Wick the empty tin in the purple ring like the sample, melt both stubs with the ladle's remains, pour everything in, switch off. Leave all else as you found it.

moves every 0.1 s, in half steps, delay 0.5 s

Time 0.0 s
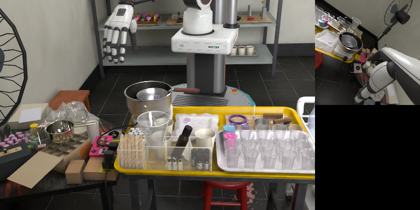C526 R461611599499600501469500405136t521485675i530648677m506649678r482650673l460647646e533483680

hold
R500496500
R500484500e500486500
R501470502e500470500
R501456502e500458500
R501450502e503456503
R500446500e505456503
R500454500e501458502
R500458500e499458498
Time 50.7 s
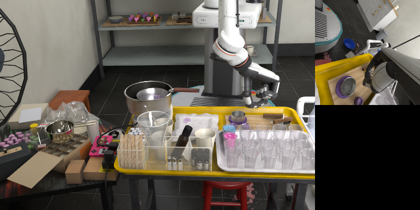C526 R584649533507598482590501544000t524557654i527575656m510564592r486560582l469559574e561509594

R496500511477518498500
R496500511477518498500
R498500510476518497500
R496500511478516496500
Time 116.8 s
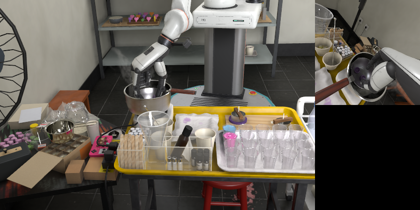C526 R484635542500600499405500468027t522533676i522600678m509562602r486557592l470556584e540486612

R501434502501502502500t500502500i500499500
R507424499t501504500i500498500
R519420497
R532424494i500498500
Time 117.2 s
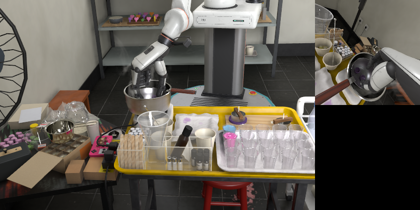C526 R484634542500600499405500468031t521530677i521602678m509562605r486557593l470556584e540485613

R548430488502498499500
R558438484
R559448483
R545464488
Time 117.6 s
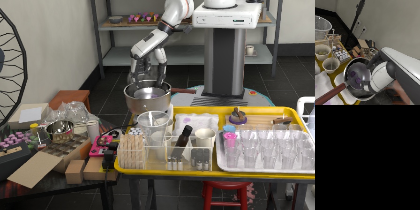C526 R485620542499600499405499469033t521529677i521604678m509562605r486557593l470556584e544477619

R522482495
R506496500500500497500
hold
hold
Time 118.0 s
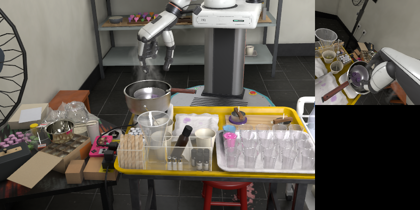C526 R494606540499600499405499468030t521531677i521603678m509562605r486557593l470556584e551469625

Rt500499500i500502500m500500501
Rt500489502i501513503m499498514r499500504l501499502
Rt500473502i503527502m498516546r499503538l502496520
Rt500461500i503536500m496558567r496537572l498513554
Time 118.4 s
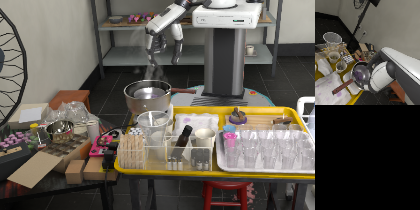C526 R500601538499600500405499468030t521531677i521603678m509562605r486557593l470556584e554467626

Rt501469498i504527497m498577556r492580572l491556566
Rt500479496i503515497m499561525r496587540l487585543
Ri503508498m500529504r501557508l492571510
Ri504510497m500518499r503523497l499536493
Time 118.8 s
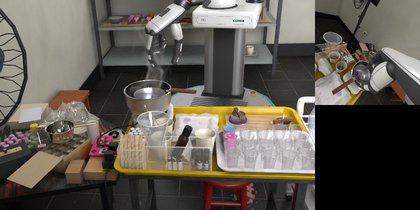C526 R500601538500600500405500468034t521528677i522606679m509561608r486557594l470555585e554467627

Rl501514493
Rt500499500l500512494
Rm500502500r500501500l499509496
Rl499507496
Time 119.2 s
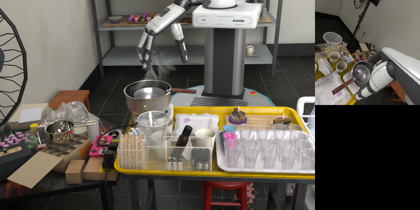C526 R499601538500600500405500468125t522489677i526639680m506632679r479627675l462604656e554467627

hold
hold
R507498499497488497500t500507502i500502500m500498500r500498500l500499501
R516498497496478495500t500512502i500496500m500493500r500492500l500495503
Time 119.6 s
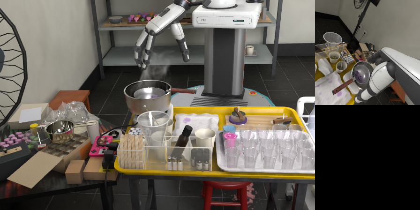C526 R500601538500600500405500468136t521484675i530644678m506649678r482649672l461641649e554467627

R521498497495472494500t500516501i500491500m500488500r500488500l500491505
R523498496493468492500i500489500m500488500r500488500
R523498496491466492500t500509499i500490499m500488500r500488500l501493503
R523498496491466492500t500510500i500490500m500488500r500488500l501491504
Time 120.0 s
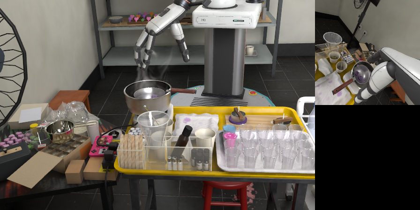C526 R500601538500600500405500468136t521484675i530644678m506649678r482650673l460647645e554467627

R526500496491466492500t500514500i500489500m500488500r500488500
R526500496489466494500t500514500i500488500m500488500r500488500l500494503
R523498496488466495500t500511500i500489500m500488500r500488500l500492502
R522496495486466493500t500509500i500489500m500488500r500488500l500490501
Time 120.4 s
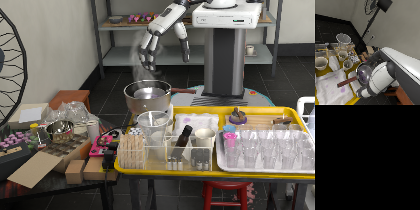C526 R504601536505600497414503450115t522500677i530635679m506638678r482638673l460640650e553465630

R522498495489468491500t500508500i500489500m500488500r500489500l500487501
R521500497492470491500i500496500m500499500r500495500l500490500
R520498496495468491500t500498500i500498500m500499500l500499500
R522498495495466491500t500501500i500498500m500497500r500498500l500497500
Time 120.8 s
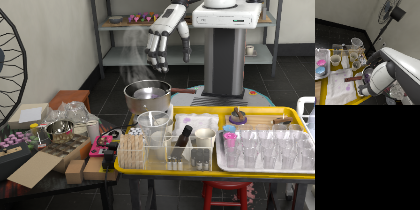C526 R510601535510599493429502429087t522514677i530621678m506623678r482623673l461631654e552463633

R524500495496466490500t500512498i500491499m500494499l500496500
R523502493496468490500t500502500i500498500m500498500l500498500
R519516494498474491500t500507500i500496500m500498500l500497500
R513538497498482494500t500495501i500504500m500500501
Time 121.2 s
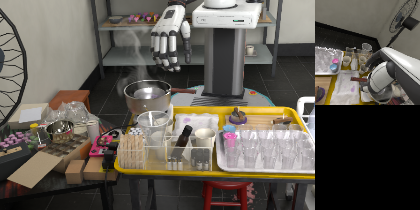C526 R515601533517598489449500414064t522524677i530609678m506610678r482610673l461616655e549464634

R506552498499490496500
R501554502
R498536501
R500516503
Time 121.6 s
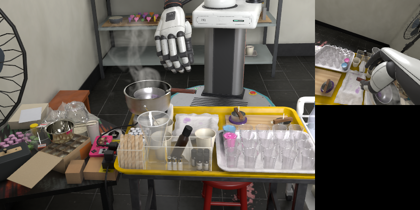C526 R520602532526596493472500404053t522531676i530603678m506607677r482608673l461613655e544466632

R500500500498500501500
hold
hold
hold
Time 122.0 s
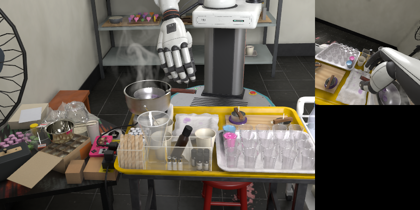C526 R522612531529596495481501402059t521527677i530607678m506607678r482608673l461611655e540473626

hold
hold
hold
hold
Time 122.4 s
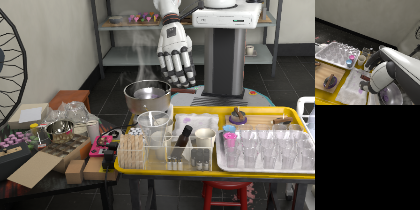C526 R522614531529596494481500402060t521526677i530607678m506607678r482608673l461611655e539474625

hold
hold
hold
hold
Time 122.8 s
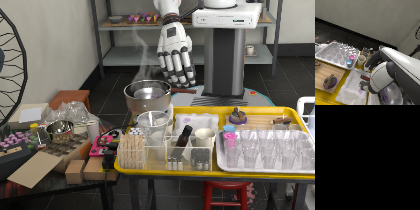C526 R522614531529596494481500402060t521526677i530607678m506607678r482608673l461611655e539474625

hold
hold
hold
hold
